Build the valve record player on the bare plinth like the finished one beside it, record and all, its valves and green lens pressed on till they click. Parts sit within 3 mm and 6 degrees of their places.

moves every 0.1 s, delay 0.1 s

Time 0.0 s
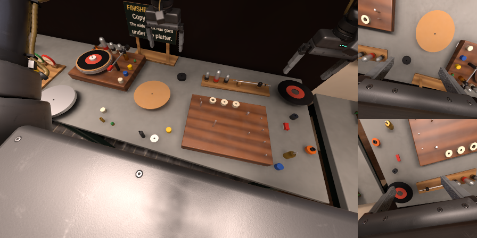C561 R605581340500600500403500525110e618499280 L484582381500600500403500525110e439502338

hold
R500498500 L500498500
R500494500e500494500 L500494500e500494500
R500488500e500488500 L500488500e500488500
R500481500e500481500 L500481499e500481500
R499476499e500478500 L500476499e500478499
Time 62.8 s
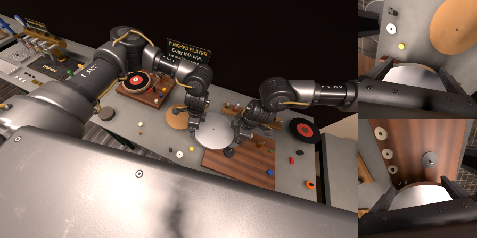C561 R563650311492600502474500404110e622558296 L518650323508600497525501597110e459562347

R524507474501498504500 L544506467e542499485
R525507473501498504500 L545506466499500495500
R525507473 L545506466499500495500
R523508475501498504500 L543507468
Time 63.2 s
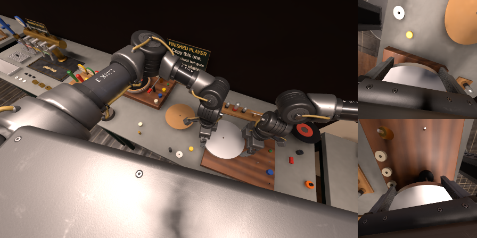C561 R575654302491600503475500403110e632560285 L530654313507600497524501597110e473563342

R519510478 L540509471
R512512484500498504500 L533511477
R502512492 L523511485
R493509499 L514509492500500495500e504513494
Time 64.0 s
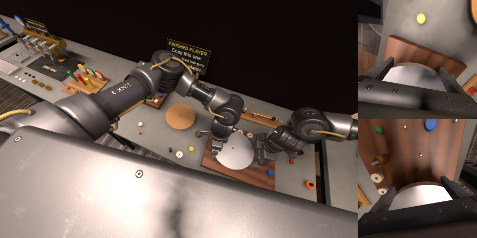C561 R586662293492600502476500403110e642565270 L541662303507600497523501597110e487572332

hold
hold
hold
R490500502 L510499497
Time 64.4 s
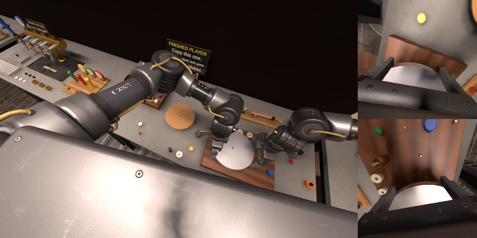C561 R586662293492600502476500403110e642565270 L541662303507600497523501597110e486572333

R491503502 L512502497
R491504502 L512503496
R490502502 L511501496
R489501502 L510500496
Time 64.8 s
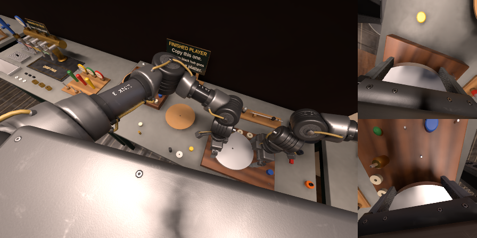C561 R586664293492600502476500403110e642567270 L541664304507600497523501597110e487573332

R488501502 L510500496
hold
R489498502
hold
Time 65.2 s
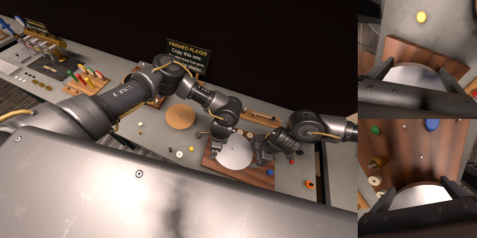C561 R586665293492600502476500403110e642568270 L542666304507600497523501597110e487574332

hold
hold
R489504502 L510503496
R489511502e498508500 L510510497
R489516502e497510501 L510516496
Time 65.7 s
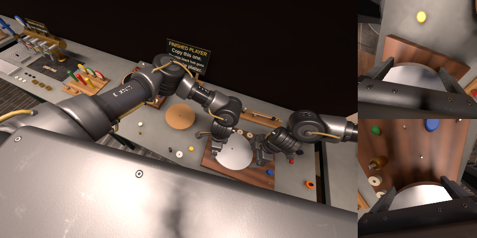C561 R586666293492600502476500403110e642568270 L542666304507600497523501597110e487574332

R489515502e497511500 L510514497
R489512502e498510499 L510511496
R489506502e499506499 L510505496
R489501502e500501500 L510500496
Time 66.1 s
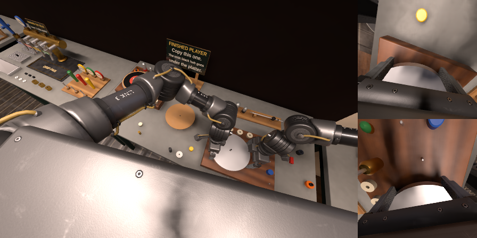C561 R586673293492600502476500403110e640572270 L541673304508600497523501597110e487579330

hold
hold
hold
R492499502 L507499497
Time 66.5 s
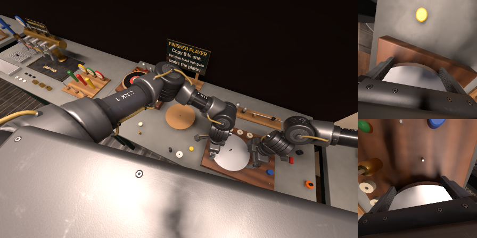C561 R586674293492600503476501403110e641572270 L542674304508600498523501597110e487579330

R494499501 L504499498
R497499500 L501498498
R500497499 L499497499
R500488499 L498488499
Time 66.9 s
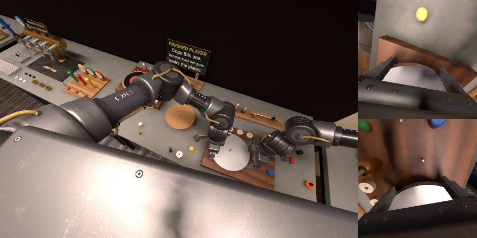C561 R586674293490599503476500403110e641572269 L541674304510599497523500597110e485580331

R499477500 L496480502
R493465506 L484480514500500500500
R485460514 L470488528500500501500
R470469528500500499500 L456497541500500502500e457488526
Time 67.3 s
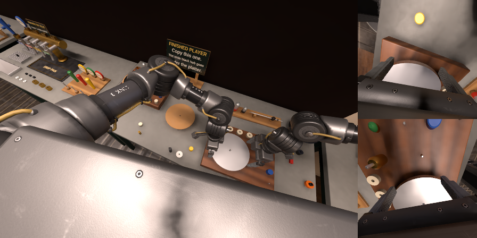C560 R585664295488599503477500403110e642568269 L538667307511599497523500597110e482576335

R458485540499500498500 L450502547500500502500
R451499546499500497500e452499561 L447505549500500502500
R450503548499500497500e446501558 L447506549500500502500
R451505547e443503551 L448506548501500502500
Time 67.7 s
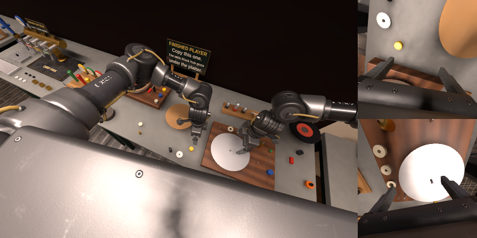C561 R570659309490600502477500403110e631564286 L520668324509600497523501597110e465573343

R450505546500500498500e443503544 L449505547501500503500
R450505546500500498500 L449505547
R450505547500500498500 L448505548500500503500
R450505547500500498500 L448506548
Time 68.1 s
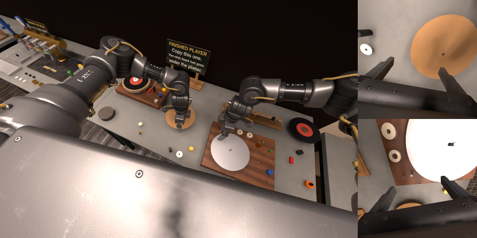C561 R550661328493600501477500403110e609565305 L500670343506600498523501597110e446570349

R451506547500500498500 L450505547501500502500e465492502
R452509545500500498500 L454506542501500502500e472493501
R455514543500500498500 L462507535501500502500
R464524534501500498500 L475512523
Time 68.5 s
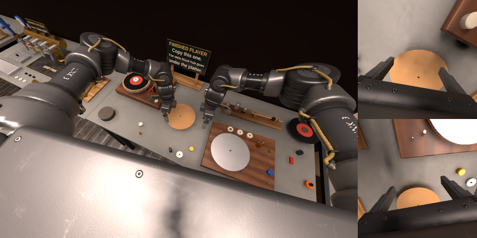C561 R532664345496600500477499403110e584567314 L481673360503600498523501597110e432568349

R476533523 L488515511
R489534511 L497512503
R498526505
R502514501
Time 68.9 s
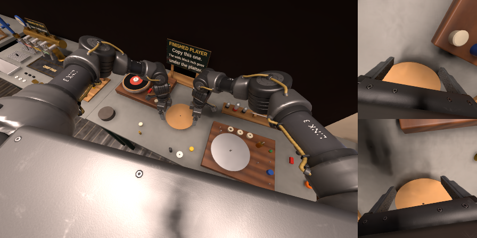C561 R523675353498600500477500403110e563575315 L477677364502600499523501597110e430570349

hold
hold
hold
R501500500
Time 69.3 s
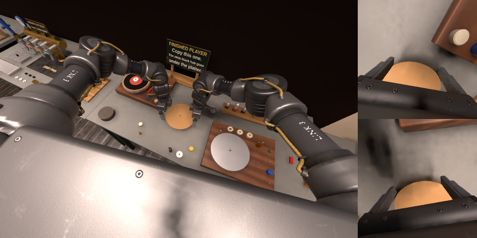C561 R523677354497600501477500403110e561577315 L476677364502600499523501597110e429570349

hold
hold
R501500500 L501499499
R501500500
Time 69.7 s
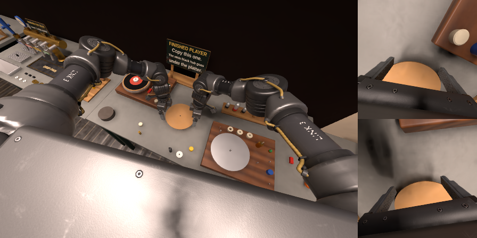C561 R523677354497600501477500403110e561577315 L476677364502600499523501597110e429570349

hold
hold
R499503500 L501503500
R498506500 L500506500
R498509499 L500510500
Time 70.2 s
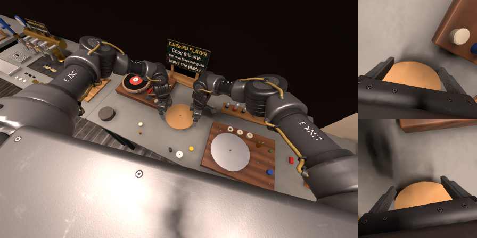C561 R523678354497600501477500403110e561578315 L477678364502600499523501597110e429570349

R499509500 L500510500
R500508500 L500509500
R499506500 L500507500
R497504500500499500500 L502504499
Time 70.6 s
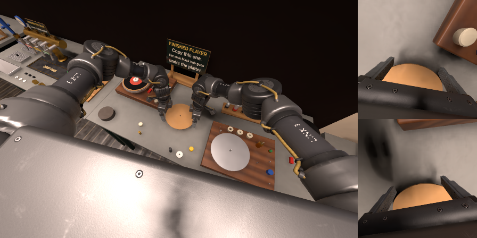C561 R523681354497600501477500403110e559580314 L477681364502600499523501597110e431573348

R495502501 L505501498
R494500501 L506499498
R494500501 L506499499
R495500501 L506500499
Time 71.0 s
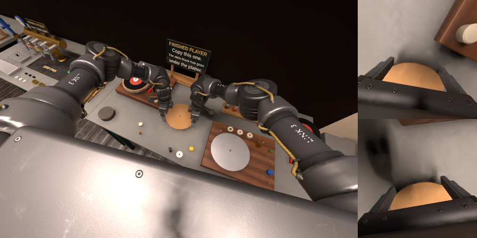C561 R521682354498600501477500403110e557581313 L478682364502600499523501597110e432574348

R496500501 L505500499
R496499501 L505500499
hold
hold
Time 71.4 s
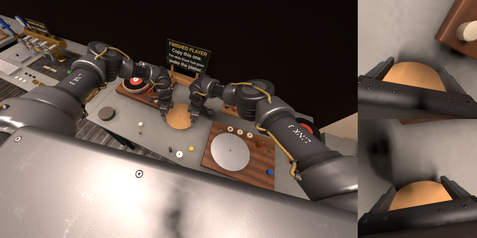C561 R521682354499600500477500403110e555581313 L479682364501600499523501597110e433574348

R496490500 L505490499
R497480499 L506480498
R504470493 L513470492500501499500e500479505
R512468484500501501500e541476507 L521468483e506479504
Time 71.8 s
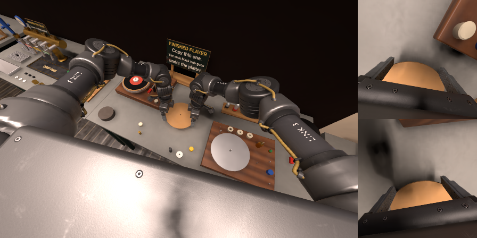C561 R521678354499600500477500403110e557579314 L479678363501600499523501597110e433572348

R523472475e553479503 L532472474e515484503
R529480469500501502500e556485498 L539480469500502499500e522492501
R533487465500501502500 L542487465e528499499
R533488464500502502500 L543488465500502498500e531500498
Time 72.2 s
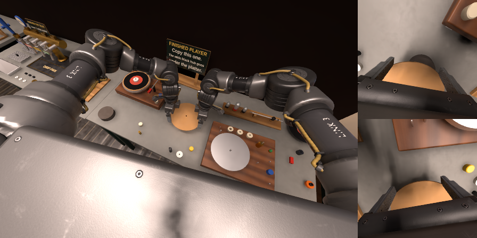C561 R531669344499600501476501403110e574571315 L489668355500600499524501597110e437566350

R533488464 L542488464499502498500e533499497
R533488464 L542488464e536499496
R533488465499501502500 L542488464500502498500e535498495
R534488464 L543488464500502498500e538498493
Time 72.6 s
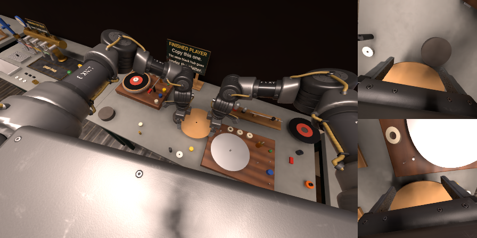C561 R545665331499600501474501403110e594569311 L503665342500600499526501597110e449565349

R533487465500502502500 L543488465500502498500
R534487464 L543488464500502498500
R533488464 L542488464500502498500
R533488464499501501500 L542488463500502498500
